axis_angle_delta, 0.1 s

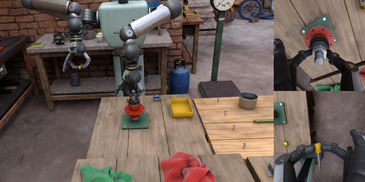R 437 -245 1040, 28 0 -96, -1 -100 -1, 8, tips 0 -16 129, 23 78 145, 0 9 130, -23 78 145. L 589 46 945, -1 0 -100, 56 83 0, 25, tips 0 22 145, 23 -89 140, 0 -21 146, -23 -92 138. Base. Camera 1661 84 1544, -88 -2 -47, 1 100 -5

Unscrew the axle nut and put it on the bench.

right position: 0.0 0.0 0.0; rotation: 0.99 0.17 0.01 0.1; gripper: 0.0; thumb: 0.0 0.9 -0.4; index: 0.0 0.1 0.0; middle: 0.0 -1.4 -0.9; ring: 0.0 0.1 0.0
left position: 0.0 0.0 0.2; rotation: 0.01 -0.01 1.00 24.7; gripper: 1.0; thumb: 0.0 -2.3 -1.0; index: 0.0 0.0 0.0; middle: 0.0 3.4 -1.7; ring: 0.0 0.7 0.4
base: 0.0 0.0 0.0
